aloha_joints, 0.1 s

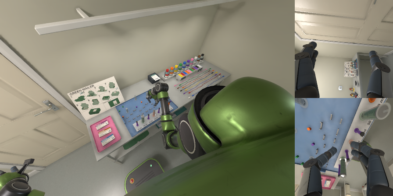R joints 25 8 109 29 -91 135, 507 -367 167, -3 -1 -100, -89 -45 3, 35, tips 0 -26 145, 12 25 147, -12 26 146. L joints 34 -12 143 0 -80 0, 467 483 388, 83 56 0, 0 0 -100, 126, tips 0 75 145, 12 -74 147, -12 -74 147. Torso joints 750. Base. Head -33 52. Camera 95 -41 899, 52 -34 -78, -55 -84 0
[0.600, -0.214, 2.487, 0.006, -1.400, -0.004, 1.00, 0.000, 0.075, 0.145, 0.012, -0.074, 0.147, -0.012, -0.074, 0.147, 0.445, 0.132, 1.899, 0.514, -1.588, 2.358, 0.27, 0.000, -0.026, 0.145, 0.012, 0.025, 0.147, -0.012, 0.026, 0.146, 0.750, 0.000, 0.000, 0.000, -0.579, 0.901]

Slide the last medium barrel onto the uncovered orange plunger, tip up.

[0.602, -0.216, 2.489, 0.008, -1.399, -0.005, 1.00, 0.000, 0.075, 0.145, 0.012, -0.074, 0.147, -0.012, -0.074, 0.147, 0.427, 0.287, 1.721, 0.497, -1.534, 2.387, 0.27, 0.000, -0.027, 0.145, 0.012, 0.025, 0.147, -0.012, 0.026, 0.146, 0.750, 0.000, 0.000, 0.000, -0.579, 0.901]
